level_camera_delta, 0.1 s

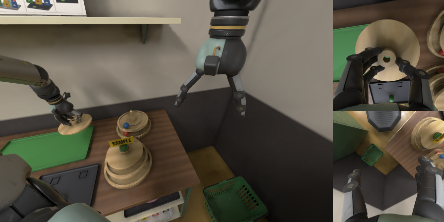R 107 168 255, 0 100 0, -91 0 41, 126, tips 0 -75 145, 23 74 147, 0 74 147, -23 74 147. L -518 442 504, -2 98 18, 100 0 8, 37, tips 0 24 144, 23 -22 146, 0 -30 147, -23 -15 144. Base. Camera 606, 0 60 80, 100 0 0

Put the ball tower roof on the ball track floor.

R500500500500500500500 L548487519500505500485t500479492i500512496m500523494r500502500 B500500500
